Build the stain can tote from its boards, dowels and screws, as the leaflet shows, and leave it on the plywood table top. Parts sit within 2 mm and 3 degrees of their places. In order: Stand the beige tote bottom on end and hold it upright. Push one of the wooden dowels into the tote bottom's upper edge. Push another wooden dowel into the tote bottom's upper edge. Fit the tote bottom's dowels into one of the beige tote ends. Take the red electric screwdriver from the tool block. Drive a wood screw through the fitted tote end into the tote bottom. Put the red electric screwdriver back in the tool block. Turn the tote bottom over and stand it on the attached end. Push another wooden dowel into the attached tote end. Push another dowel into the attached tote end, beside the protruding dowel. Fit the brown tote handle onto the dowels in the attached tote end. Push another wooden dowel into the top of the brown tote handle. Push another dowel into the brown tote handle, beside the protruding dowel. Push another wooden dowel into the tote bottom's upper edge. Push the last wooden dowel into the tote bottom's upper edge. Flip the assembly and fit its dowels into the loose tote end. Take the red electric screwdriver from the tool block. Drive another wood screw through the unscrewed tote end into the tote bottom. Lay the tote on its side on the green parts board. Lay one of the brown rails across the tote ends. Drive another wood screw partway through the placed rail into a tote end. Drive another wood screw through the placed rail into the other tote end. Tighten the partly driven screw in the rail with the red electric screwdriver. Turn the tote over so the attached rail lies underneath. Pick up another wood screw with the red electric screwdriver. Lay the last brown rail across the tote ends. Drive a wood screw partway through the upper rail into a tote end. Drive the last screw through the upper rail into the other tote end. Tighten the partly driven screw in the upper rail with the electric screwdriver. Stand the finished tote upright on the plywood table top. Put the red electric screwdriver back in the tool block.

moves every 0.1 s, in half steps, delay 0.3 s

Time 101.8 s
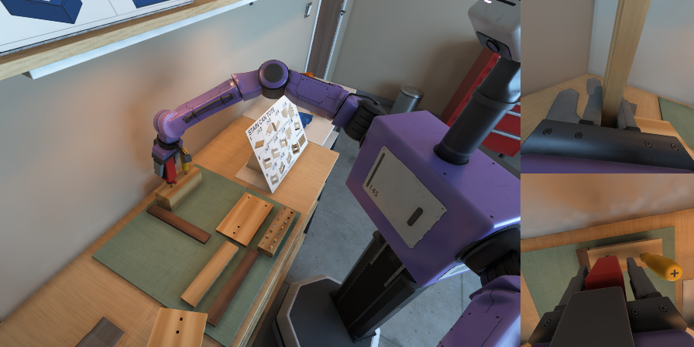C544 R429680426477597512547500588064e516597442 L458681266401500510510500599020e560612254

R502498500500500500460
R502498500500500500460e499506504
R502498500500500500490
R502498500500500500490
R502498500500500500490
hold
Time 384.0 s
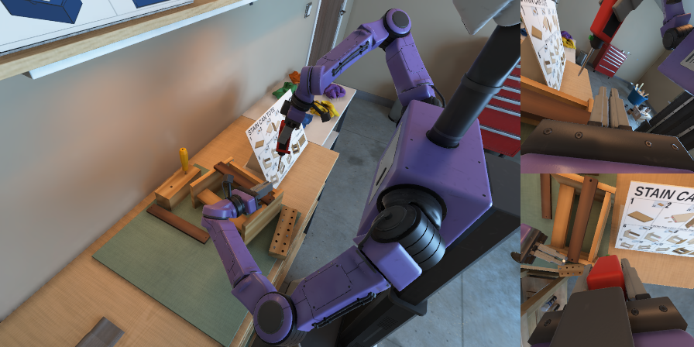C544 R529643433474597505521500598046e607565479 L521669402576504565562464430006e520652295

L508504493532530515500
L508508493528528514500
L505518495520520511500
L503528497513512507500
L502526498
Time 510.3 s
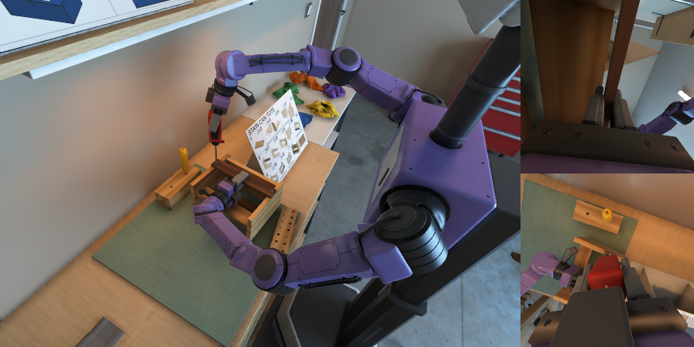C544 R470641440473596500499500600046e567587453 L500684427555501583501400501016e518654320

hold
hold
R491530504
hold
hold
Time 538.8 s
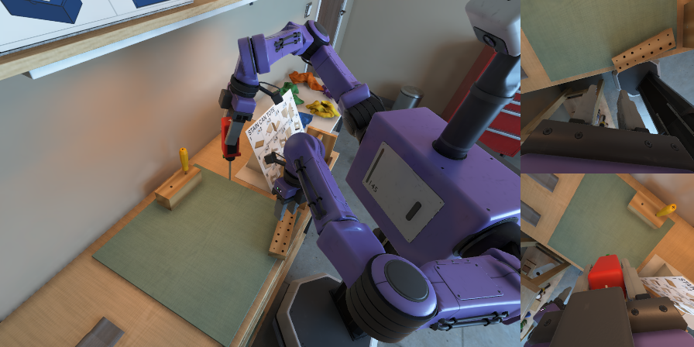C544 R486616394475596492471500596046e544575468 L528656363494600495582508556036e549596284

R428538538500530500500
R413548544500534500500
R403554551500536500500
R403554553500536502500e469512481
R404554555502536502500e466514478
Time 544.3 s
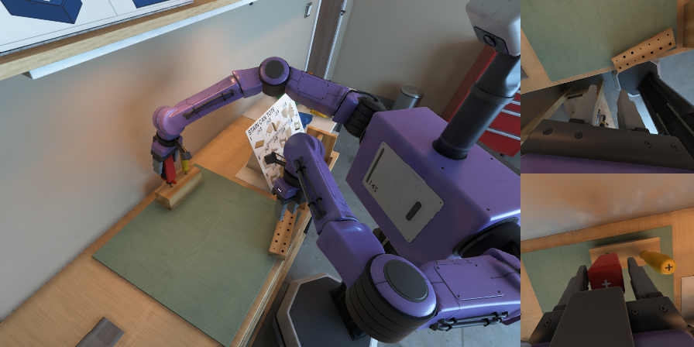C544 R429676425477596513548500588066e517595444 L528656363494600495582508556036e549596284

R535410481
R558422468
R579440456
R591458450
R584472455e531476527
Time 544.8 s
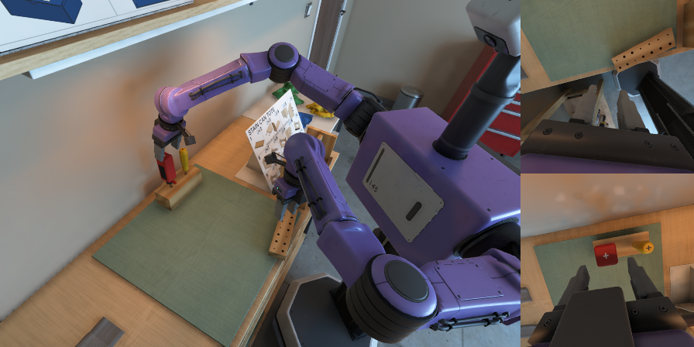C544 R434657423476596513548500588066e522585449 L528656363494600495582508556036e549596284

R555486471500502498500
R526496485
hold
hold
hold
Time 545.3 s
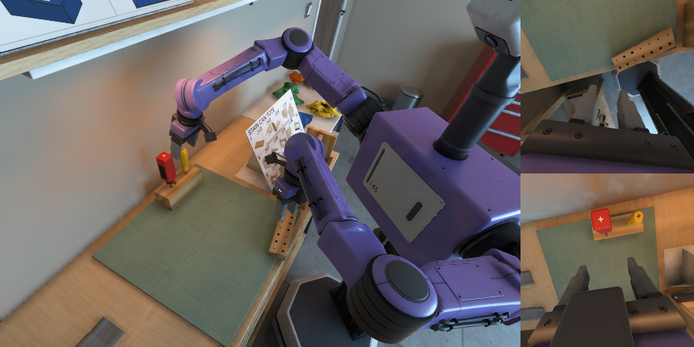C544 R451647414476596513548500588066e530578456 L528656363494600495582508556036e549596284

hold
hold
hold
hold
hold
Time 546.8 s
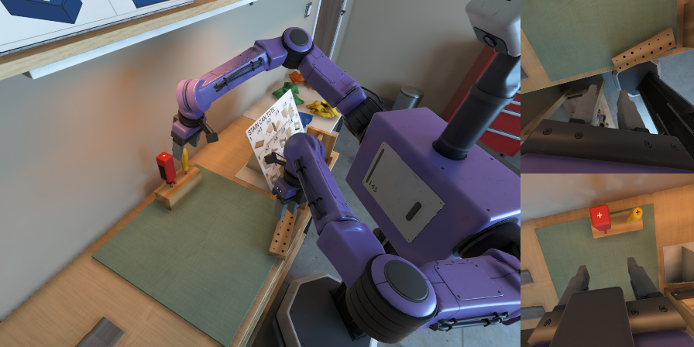C544 R451648413477596513549500587066e530578456 L528656363494600495582508556036e549596284

done
